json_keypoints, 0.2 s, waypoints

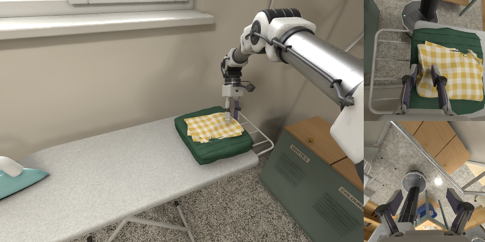R 564 -247 1330, 0 0 -100, 0 -100 0, 96. L 545 455 960, -46 -25 -85, -69 70 17, 33. Camera -125 451 1461, 72 24 -64, 35 -94 4
{"right": {"points": [563.9, -246.6, 1450.1, 563.6, -188.8, 1330.1, 563.6, -304.8, 1330.2]}, "left": {"points": [600.5, 484.2, 1062.3, 526.8, 473.2, 964.6, 563.7, 436.1, 955.4]}}

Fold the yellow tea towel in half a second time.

{"right": {"points": [564.0, -246.9, 1450.0, 563.8, -188.9, 1330.0, 563.8, -304.9, 1330.0]}, "left": {"points": [602.3, 482.8, 1080.0, 530.2, 471.2, 981.1, 567.2, 434.1, 972.7]}}
